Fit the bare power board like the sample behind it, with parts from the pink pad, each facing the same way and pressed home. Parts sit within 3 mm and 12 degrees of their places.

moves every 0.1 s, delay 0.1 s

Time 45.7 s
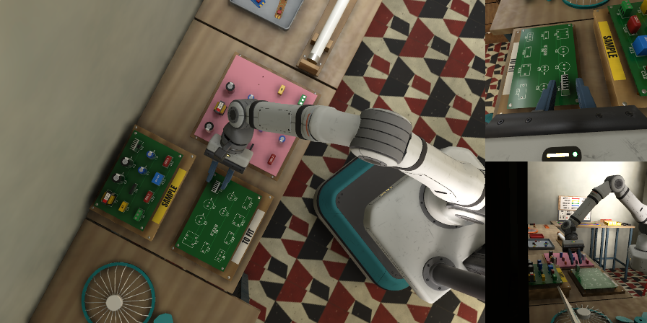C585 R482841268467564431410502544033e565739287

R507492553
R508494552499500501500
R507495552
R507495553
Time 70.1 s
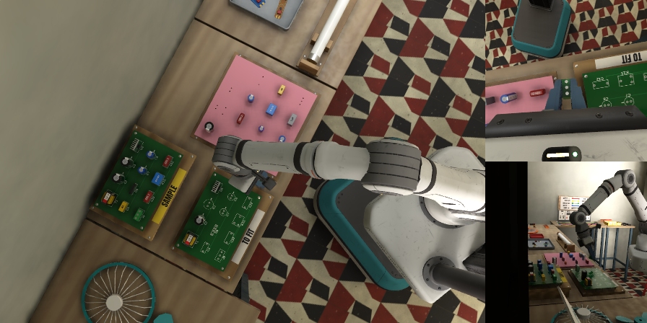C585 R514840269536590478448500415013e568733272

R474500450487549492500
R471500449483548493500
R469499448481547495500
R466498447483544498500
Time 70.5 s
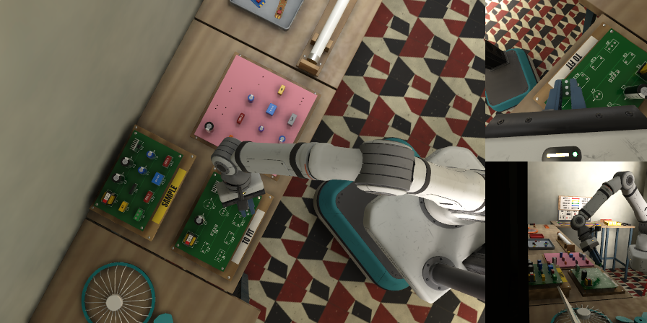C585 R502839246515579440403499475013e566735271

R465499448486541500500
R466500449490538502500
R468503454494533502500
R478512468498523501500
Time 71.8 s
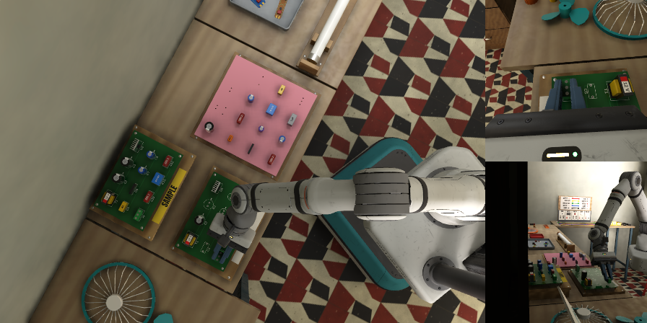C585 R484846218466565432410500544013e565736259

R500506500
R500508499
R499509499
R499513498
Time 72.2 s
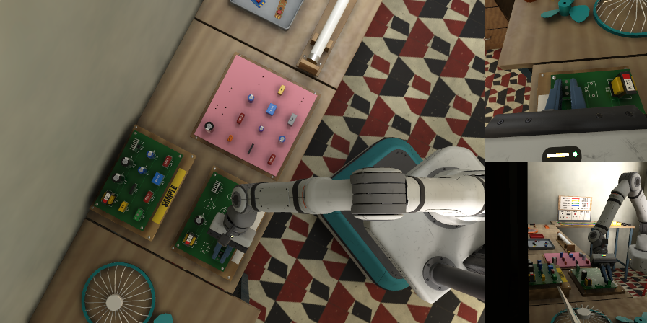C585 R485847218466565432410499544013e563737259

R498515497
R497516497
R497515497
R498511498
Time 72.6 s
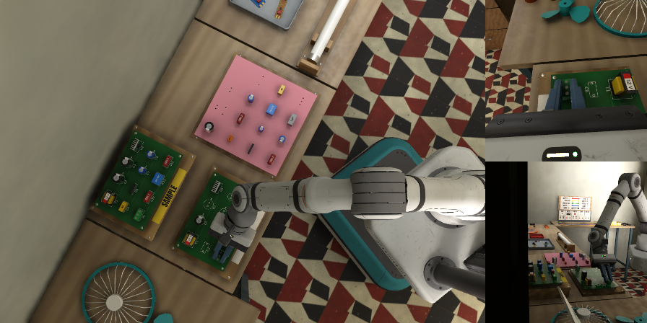C585 R485848218466564431410500544013e563738259

R499507499
R499503500
R500500501
hold
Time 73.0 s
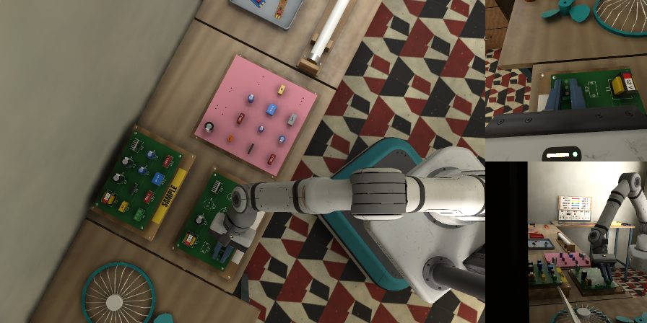C585 R485848218466565432410500544013e563737259

hold
R500500501500500500510
hold
hold
hold
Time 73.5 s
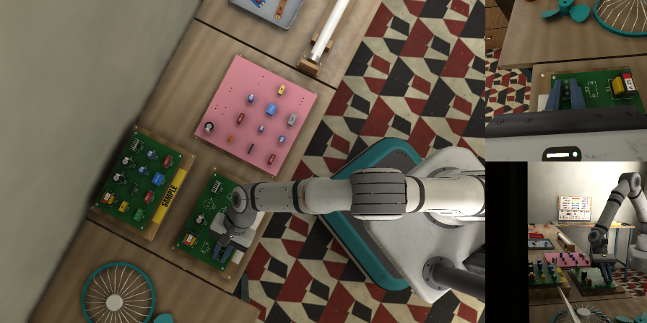C585 R485848218466565432410500544013e563737259

hold
hold
R503492507501496500500
R508486516501489500514
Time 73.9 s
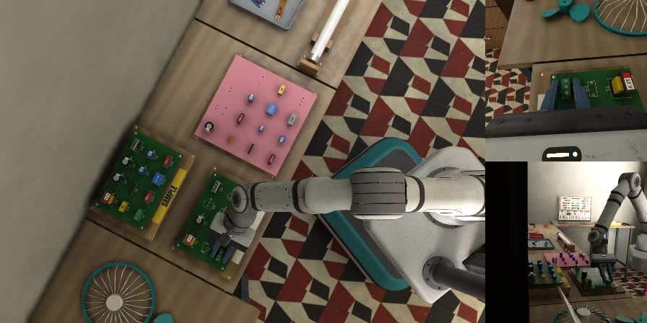C585 R485848219467565432410500544023e563737260

R516487532503478499500
R522496545506468498500
R526501553511460498500
R527502556515456500500
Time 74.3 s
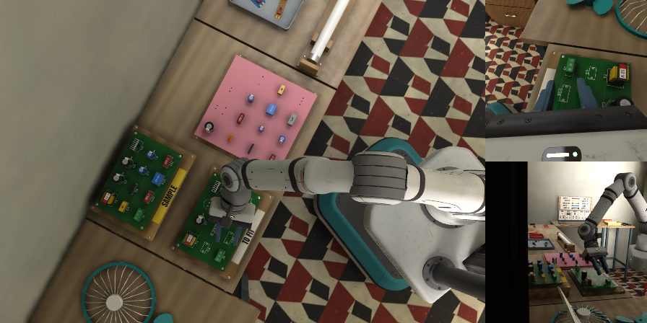C585 R491844233491570429401499511037e564737267

R525502554518453502500
R521502552519452505500
R518502549517451508500
R517501547513450509500
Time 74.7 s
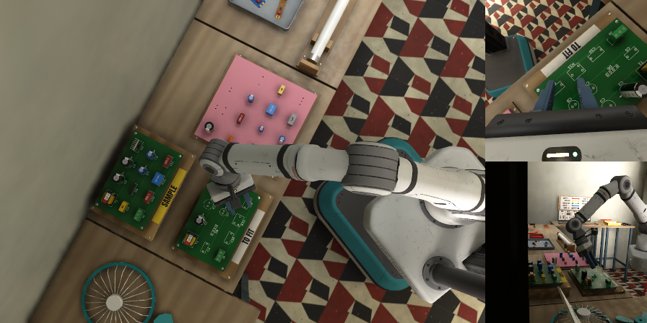C585 R500844254526585454414498448037e561741271

R517500545508449506500
R517499544504449502500
R517499544500449496500
R517498545498449490500
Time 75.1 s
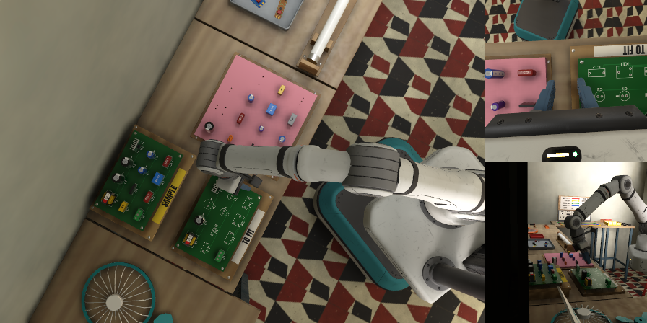C585 R507844273540591486468500405037e561740271

R517497546500450484500
R517496548503451481500
R518496552506452481500
R517496556508453483500
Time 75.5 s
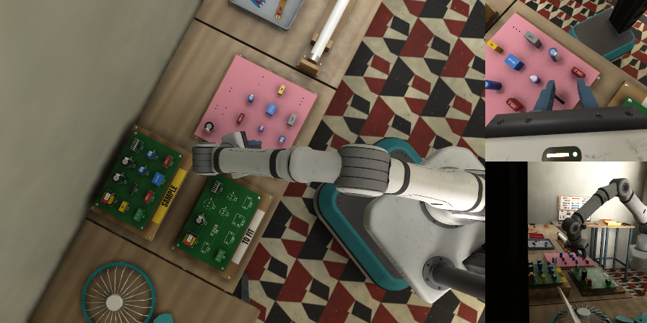C585 R513843292556580522536500407037e558745271

R516496559508455487500
R514496557507459492500
R511502547505468496500
R507507533503477498500
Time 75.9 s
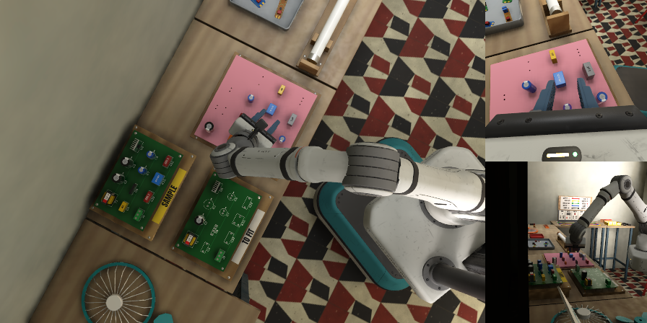C585 R519842316543568560582500442037e561740271

R503507517501487499500
R501503506
hold
hold
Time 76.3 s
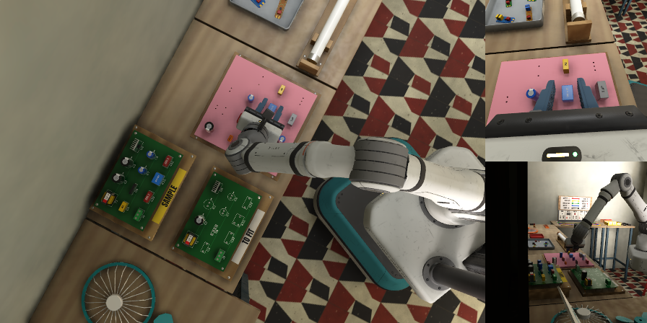C585 R520844322534566567590499456037e564737273

R501508500
R501515500
R500518500
R500515500
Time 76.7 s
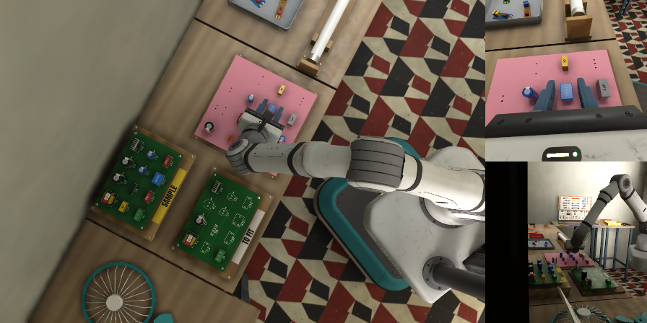C585 R520848322534566567590499456037e563739273

R500509500
hold
R500500500
R501499500500500500463
hold
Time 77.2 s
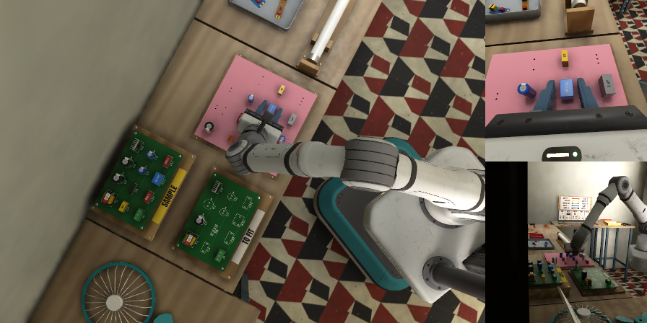C585 R520851323534566567590499456037e561742273

R500500500
hold
hold
hold
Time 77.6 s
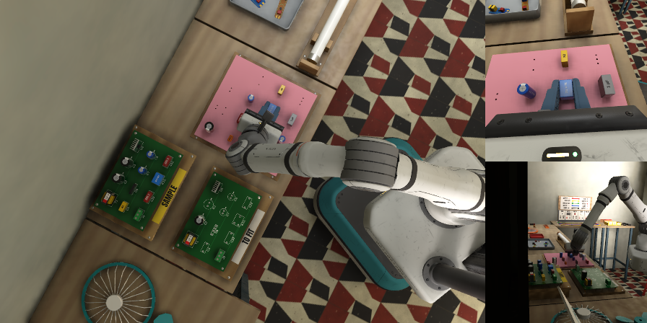C585 R520851323534566567590499456020e561741274

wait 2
R500494500
R500487498500501500500
R499476490500508500500
R497472479499516501500
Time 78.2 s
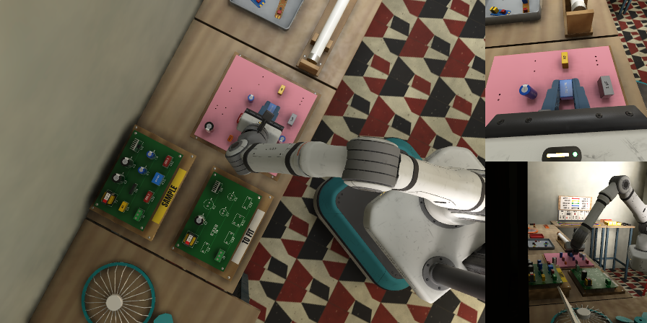C585 R520849322534566567589499455020e562740273

R494481463496531504500
R493494451493543508500
R490503448491549512500
R489505451491550516500
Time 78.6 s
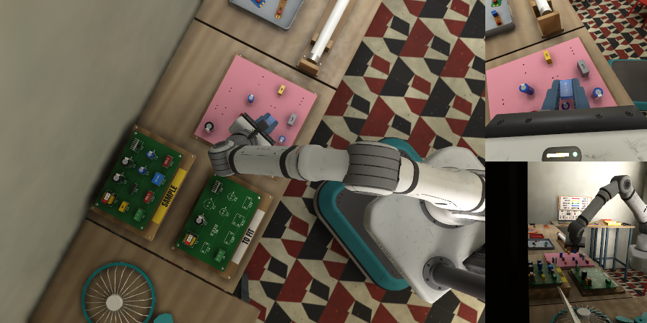C585 R519841309552571547566501425020e560741272

R489504456493550519500
R488504460496551520500
R488504462500552516500
R488503463501553510500
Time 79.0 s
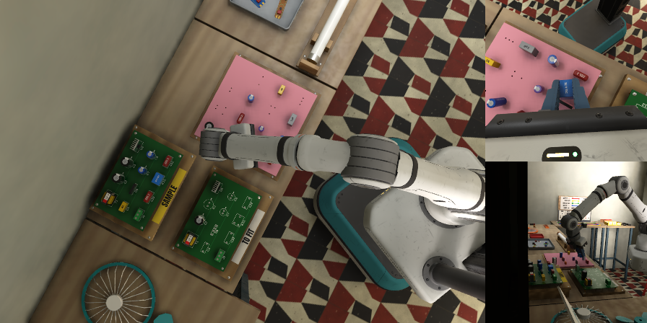C585 R514843290549587501502500400020e562740275

R488502463500554503500
R488501464497554497500
R488500463491553492500
R488500461485552491500
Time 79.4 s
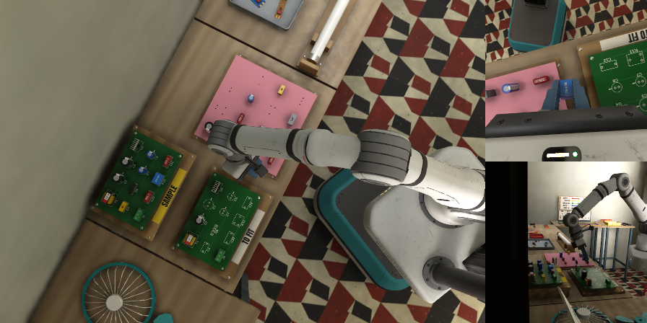C585 R509843275533590470434500425020e565737277

R486499459481551493500
R483498458480551495500
R479498454482551499500
R478499453486549501500
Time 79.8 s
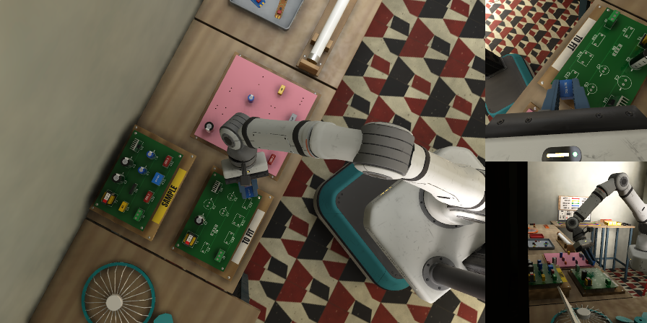C585 R504842258508575435401499487020e567736280

R482504461492539502500
R488510474496527501500
R494511488499514500500
hold
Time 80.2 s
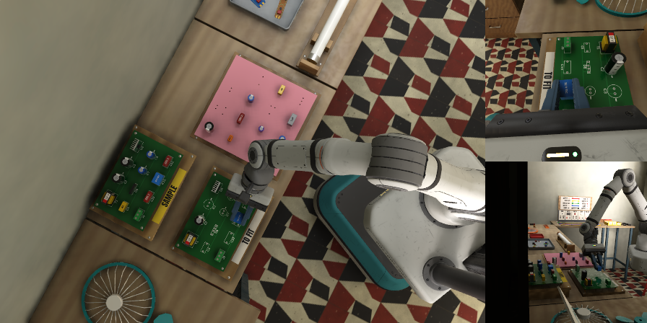C585 R497844243469566431409499541020e570731273

R501502500
hold
hold
hold
